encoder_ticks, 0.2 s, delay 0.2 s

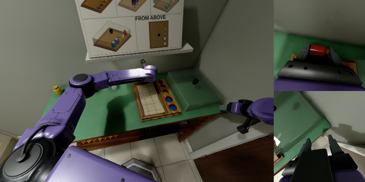R joints 154 17 -10 116 2 -3 -19, 550 -351 90, 54 0 -84, 0 -100 0, 60. L joints 82 26 88 79 -114 -93 -62, 694 166 55, 63 31 -71, 48 -88 3, 61. Torso joints 671. Base. Head 19 50. Camera 123 25 582, 61 21 -77, 33 -95 0
3796,2239,1937,3371,2068,2010,1826,60,2979,2347,3049,2945,755,992,1343,61,671,0,0,2048,2264,2618

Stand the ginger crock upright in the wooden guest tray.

3798,2238,1936,3372,2069,2009,1827,60,3008,2459,3080,3179,1048,738,1667,53,670,0,0,2048,2263,2618
